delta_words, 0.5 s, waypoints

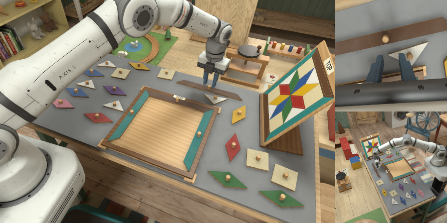R 177 603 741, 0 100 0, 85 0 -52, 27. Camera 680, 0 72 69, 100 -1 0

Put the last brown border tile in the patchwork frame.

R right 8 down 11 away 30 ccw 8
